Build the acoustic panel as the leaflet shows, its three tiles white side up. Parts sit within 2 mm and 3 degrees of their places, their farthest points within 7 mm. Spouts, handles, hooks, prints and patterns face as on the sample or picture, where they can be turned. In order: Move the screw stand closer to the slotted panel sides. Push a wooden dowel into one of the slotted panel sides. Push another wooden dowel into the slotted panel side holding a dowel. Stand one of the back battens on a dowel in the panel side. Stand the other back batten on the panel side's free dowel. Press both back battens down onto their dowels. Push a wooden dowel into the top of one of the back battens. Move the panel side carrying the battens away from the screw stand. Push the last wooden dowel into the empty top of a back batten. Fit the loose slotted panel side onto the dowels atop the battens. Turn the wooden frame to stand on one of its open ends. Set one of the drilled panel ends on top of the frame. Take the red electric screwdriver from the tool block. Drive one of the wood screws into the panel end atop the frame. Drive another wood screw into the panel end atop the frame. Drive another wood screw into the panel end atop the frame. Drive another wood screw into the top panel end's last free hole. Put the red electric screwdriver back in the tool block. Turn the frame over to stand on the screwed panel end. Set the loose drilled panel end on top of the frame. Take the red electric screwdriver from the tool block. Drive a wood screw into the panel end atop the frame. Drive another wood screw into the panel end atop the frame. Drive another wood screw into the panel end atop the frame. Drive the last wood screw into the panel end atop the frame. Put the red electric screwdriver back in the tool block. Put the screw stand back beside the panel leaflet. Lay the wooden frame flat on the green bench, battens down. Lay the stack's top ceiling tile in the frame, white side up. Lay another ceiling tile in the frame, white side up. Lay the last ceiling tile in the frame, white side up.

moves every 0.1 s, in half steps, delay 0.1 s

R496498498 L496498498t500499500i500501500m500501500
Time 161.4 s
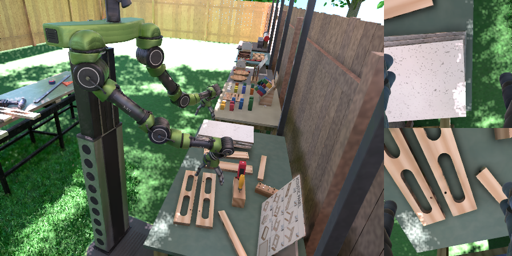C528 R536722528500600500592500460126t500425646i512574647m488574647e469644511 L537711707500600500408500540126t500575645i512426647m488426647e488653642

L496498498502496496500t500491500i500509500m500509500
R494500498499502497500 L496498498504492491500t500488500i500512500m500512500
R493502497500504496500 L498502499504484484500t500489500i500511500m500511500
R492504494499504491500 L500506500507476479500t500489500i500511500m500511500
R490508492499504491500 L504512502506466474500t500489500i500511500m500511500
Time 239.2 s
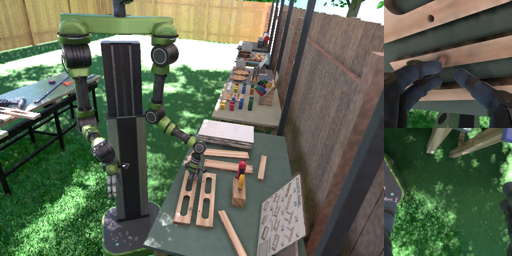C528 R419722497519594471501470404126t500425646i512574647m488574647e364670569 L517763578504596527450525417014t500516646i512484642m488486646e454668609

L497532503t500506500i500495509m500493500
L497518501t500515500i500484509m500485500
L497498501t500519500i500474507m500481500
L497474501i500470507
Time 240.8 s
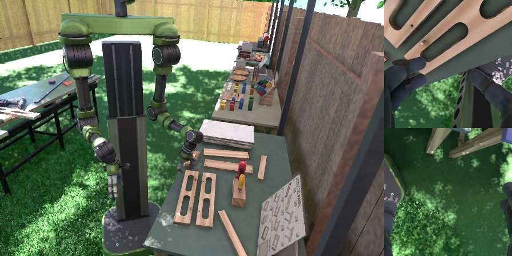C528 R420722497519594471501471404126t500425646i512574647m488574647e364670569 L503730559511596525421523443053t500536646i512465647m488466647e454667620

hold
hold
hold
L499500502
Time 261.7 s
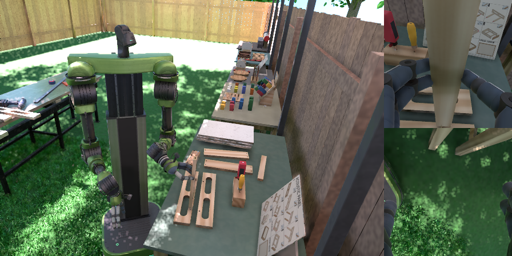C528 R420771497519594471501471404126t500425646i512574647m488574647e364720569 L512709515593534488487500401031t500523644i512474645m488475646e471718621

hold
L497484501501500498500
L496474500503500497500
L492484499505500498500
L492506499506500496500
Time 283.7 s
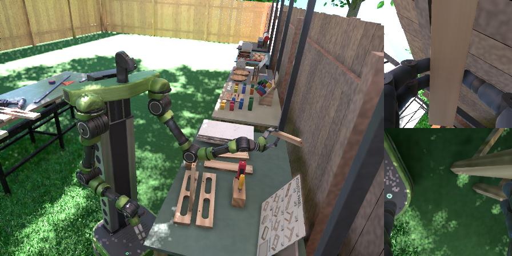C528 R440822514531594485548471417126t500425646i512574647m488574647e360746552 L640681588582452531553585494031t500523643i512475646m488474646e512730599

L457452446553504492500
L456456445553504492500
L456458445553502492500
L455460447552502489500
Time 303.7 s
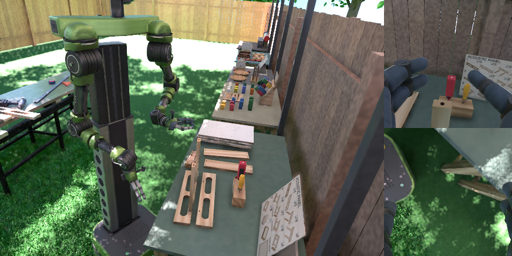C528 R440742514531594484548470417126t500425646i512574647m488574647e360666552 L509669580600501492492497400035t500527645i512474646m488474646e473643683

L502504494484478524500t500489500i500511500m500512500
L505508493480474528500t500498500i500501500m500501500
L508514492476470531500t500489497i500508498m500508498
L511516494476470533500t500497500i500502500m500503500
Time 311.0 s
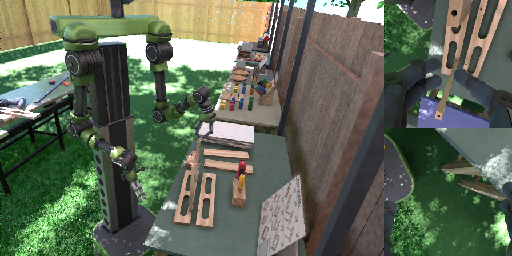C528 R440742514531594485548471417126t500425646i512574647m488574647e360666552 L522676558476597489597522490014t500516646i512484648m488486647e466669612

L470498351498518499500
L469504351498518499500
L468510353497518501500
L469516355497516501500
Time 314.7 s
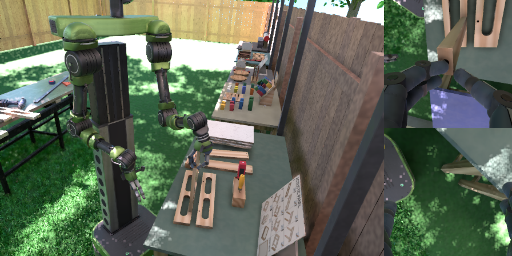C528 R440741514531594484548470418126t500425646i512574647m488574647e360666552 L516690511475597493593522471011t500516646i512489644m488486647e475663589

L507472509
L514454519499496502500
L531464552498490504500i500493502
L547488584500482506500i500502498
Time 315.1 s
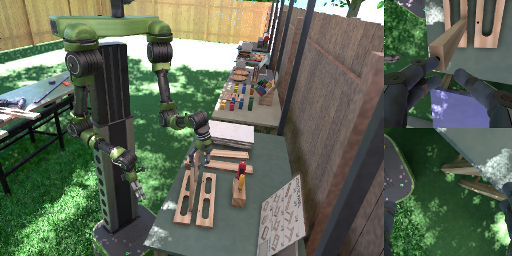C528 R441742513531594485548471417126t500425646i512574647m488574647e360666552 L518687512474596494593524472018t500516646i512477652m488486647e476663589

L559520615501478507500i500508495
L564542628501474509500i500508495
L564554634501472507500
L561560635501470507500i500502498
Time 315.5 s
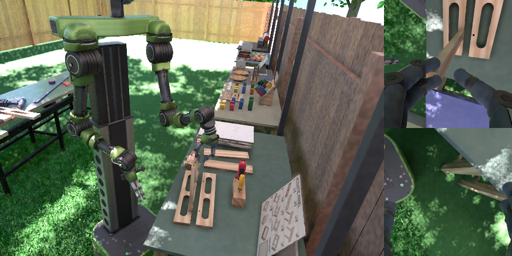C528 R440741514531594485548471417126t500425646i512574647m488574647e360666552 L526689528471595491595527483014t500516646i512484648m488486647e475666599

L554564637501468507500
L547564638502468505500
L540564640502468505500
L535564640503468503500
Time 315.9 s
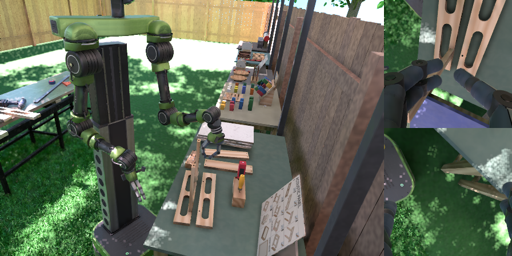C528 R440742514531594485548471417126t500425646i512574647m488574647e360666552 L535698548469594486595531499013t500516646i512485646m488486647e471668609

L530566642503466503500
L526568643503464503500
L520568645504464502500
L514568644502464501500
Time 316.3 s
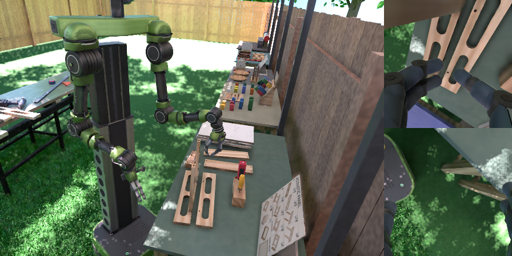C528 R440742514531594485548471417126t500425646i512574647m488574647e360666552 L540708569470593481593533516013t500516646i512485646m488486647e464669616

L506568643503464499500
L499568644503462499500
L491568643505462498500
L484570643505460498500
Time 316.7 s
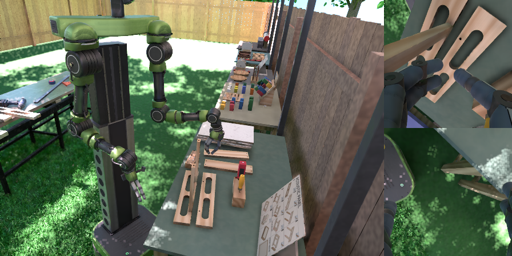C528 R440742514531594485548471417126t500425646i512574647m488574647e360666552 L541718591473593476588534534013t500516646i512485646m488486647e456670619

L476570642504460495500
L471570639505460493500
L461572637505460493500
L453572634506460492500
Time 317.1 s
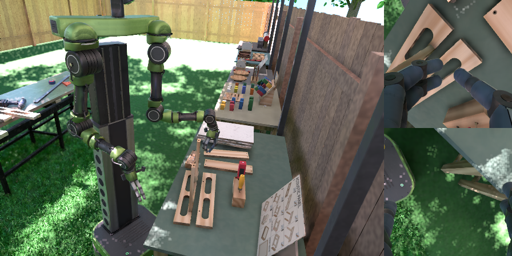C528 R440742514531594485548471417126t500425646i512574647m488574647e360666552 L538730614481594473578531554013t500516646i512485646m488486647e448669618

L447574629508460492500
L438578624508460490500
L437582610508464490500
L438586591506470490500
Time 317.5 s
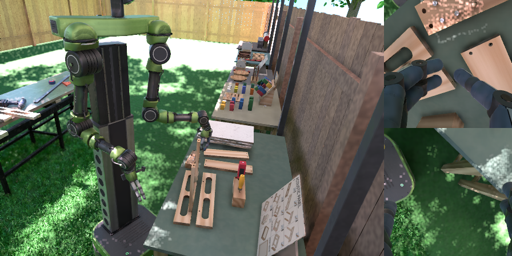C528 R440742514531594485548471417126t500425646i512574647m488574647e360666552 L531740631490596472568527568013t500516646i512485646m488486647e441668614

L453580563505480493500
L470570535504488495500
L485548515
hold
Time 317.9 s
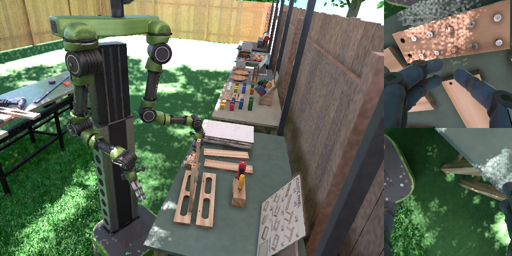C528 R440742514531594485548471417126t500425646i512574647m488574647e360666552 L524753641497596474561523576013t500516646i512485646m488485647e440668611

hold
hold
L500500500500500500500
hold
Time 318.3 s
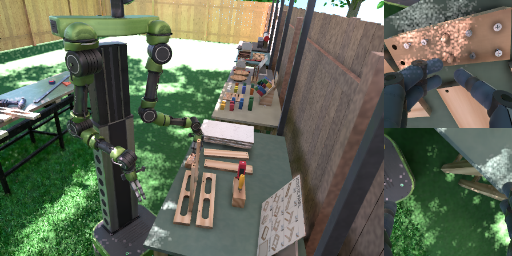C528 R440742514531594485548471417126t500425646i512574647m488574647e360666552 L524755641497597474561522576013t500516646i512485646m488485647e440668611

L500502500
L497510501
L495522502500498500500
L493530501
L494532500
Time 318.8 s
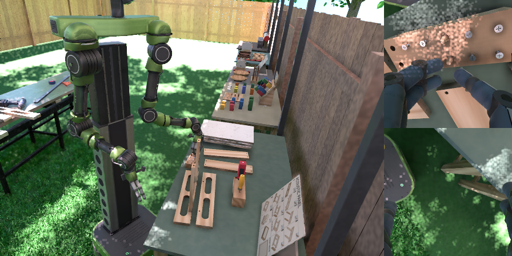C528 R440742514531594485548471417126t500425646i512574647m488574647e360666552 L524757641497596474560523576013t500516646i512485646m488485647e441668611

L497524501
hold
hold
hold
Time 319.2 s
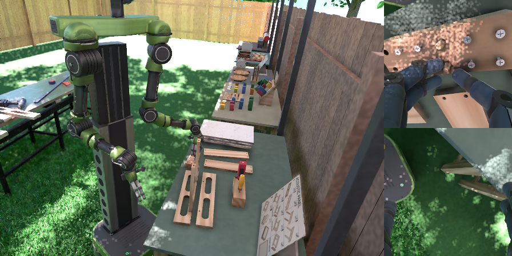C528 R440742514531594485548471417126t500425646i512574647m488574647e360665552 L524759642497597474560522577011t500513645i512485646m488485647e442668612

Lt500503501
Lt500504501
Lt500505502
hold
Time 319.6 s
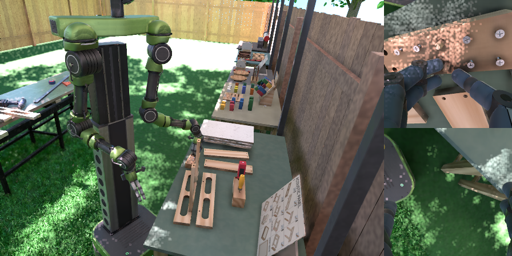C528 R440742514531594485548471417126t500425646i512574647m488574647e360666552 L524759642497597475560522577011t500513644i512485646m488485647e442668612

L496500498
L496496498t500506502
L495496496t500506502
L495498496t500505502
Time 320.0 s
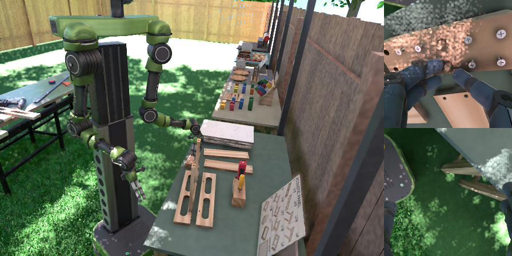C528 R440742514531594485548471417126t500425646i512574647m488574647e360666552 L523759641497597474560522577013t500516645i512485646m488485647e441668611

L494504498
L496510498t500504502
hold
Lt500503501
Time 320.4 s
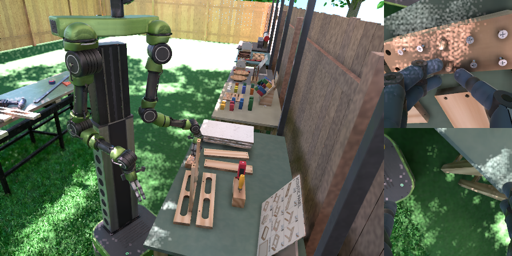C528 R440742514531594485548471417126t500425646i512574647m488574647e360666552 L523759641498597475560522577013t500516646i512485646m488485647e441668611

hold
hold
Lt500497501i500504500m500505500
Lt500496500
Lt500496500i500505500m500505500
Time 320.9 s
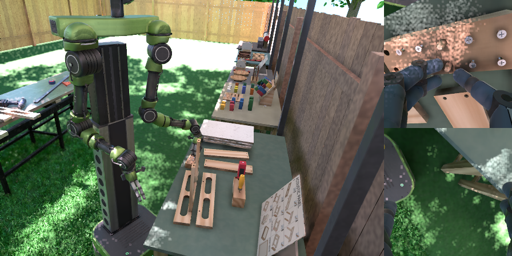C528 R440742514531594485548471417126t500425646i512574647m488574647e360666552 L523759642498597475560522577007t500513645i512488646m488488647e441668611

Lt500496500i500505500m500505500
Lt500497501i500505500m500505500
Lt500502501i500499500m500505500
Lt500499499i500504498m500502498
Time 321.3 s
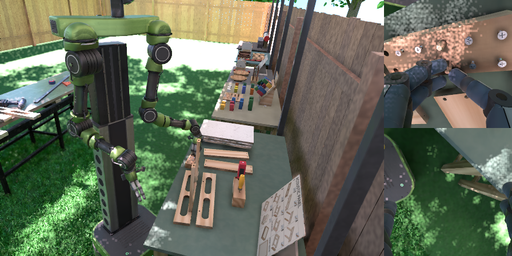C528 R440742514531594485548471417126t500425646i512574647m488574647e360666552 L523759641497597475560522577000t500509645i512490647m488493647e441668611

Lt500494497i500508496m500504497
Lt500490495i500511495m500507496
hold
Lm500504498
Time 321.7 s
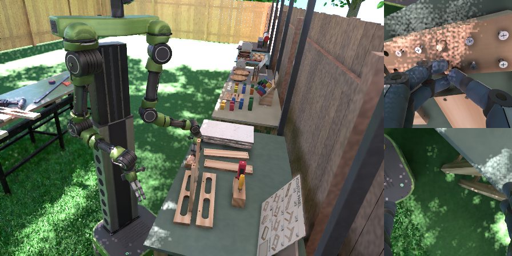C528 R440742514531594485548471417126t500425646i512574647m488574647e360666552 L523760641497597474560522577000t500507643i512491646m488498644e441668611

hold
Lt500493497
hold
hold
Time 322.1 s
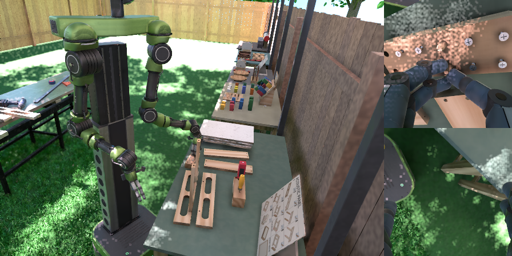C528 R440742514531594485548471417126t500425646i512574647m488574647e360666552 L523760641497597474560522577000t500507643i512491646m488498644e441668611

hold
hold
hold
hold
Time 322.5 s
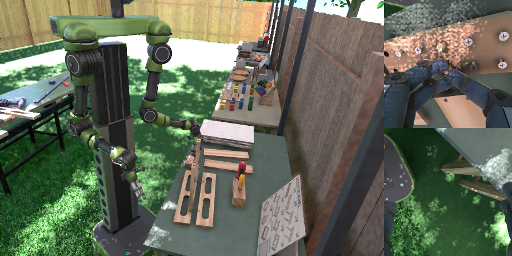C528 R440742514531594485548471417126t500425646i512574647m488574647e360666552 L523760641497597474560523577000t500507643i512491646m488498644e441668611

hold
hold
hold
L498486499
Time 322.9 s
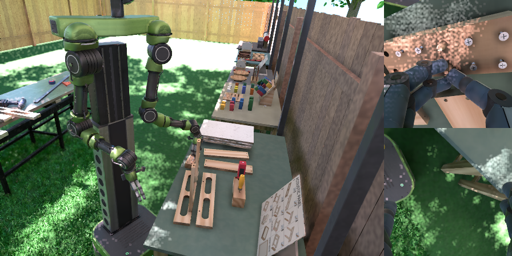C528 R440742514531594485548471417126t500425646i512574647m488574647e360666552 L523760641497597474560523577000t500507643i512491646m488498644e441668611

L500470500
L501452498500502500500t500495498i500509496m500501499
L503440497499504502500t500499500i500506498m500499501
L512424487497512503500i500505498m500498501
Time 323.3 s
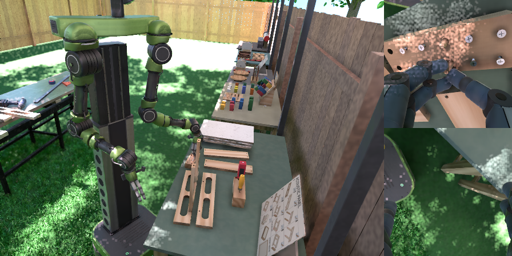C528 R440742514531594485548471417126t500425646i512574647m488574647e360666552 L523756641497597474560522577000t500507643i512491646m488498644e439667611

L521408476495522507500t500499500
L528392459494532508500
L531380446494540508500
L527374433492544508500t500496499i500506498m500501500
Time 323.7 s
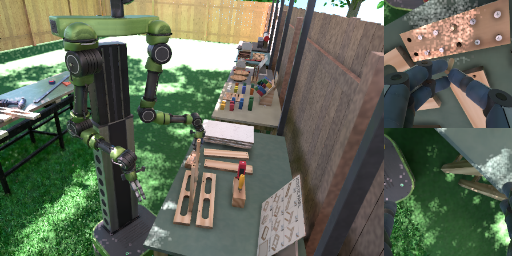C528 R440742514531594485548471417126t500425646i512574647m488574647e360666552 L526742637491596473568526569000t500509644i512491646m488496645e439667612

L520374424493546506500t500495498i500507497m500502499
L515374417494546504500t500494497i500508497m500503499
L508378412497544503500t500493497i500509497
L504380406497542503500t500492496i500510496m500504498
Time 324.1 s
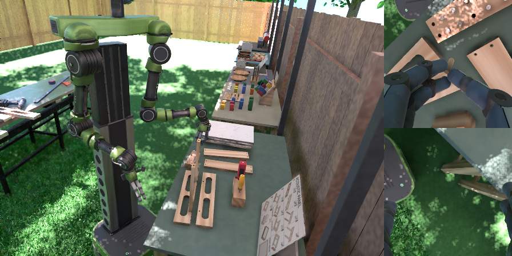C528 R440742514531594485548471417126t500425646i512574647m488574647e360666552 L529721624481595475582530549000t500508644i512491646m488498644e441668616

L500382405497542501500
L495386401496540498500t500492496i500511495m500504498
L492388399496540498500t500492497
L487392395497538497500
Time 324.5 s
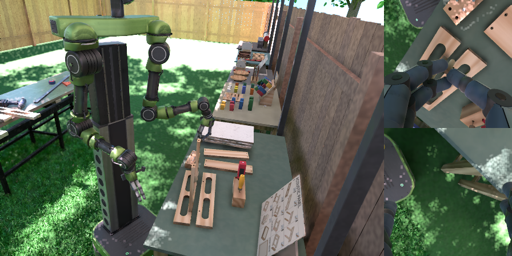C528 R440742514531594485548471417126t500425646i512574647m488574647e360666552 L529706612477595478590530532000t500507643i512491646m488498644e443668619

L484394392500538496500
L479398388500536494500
L476402386499536493500
L472414389499532493500
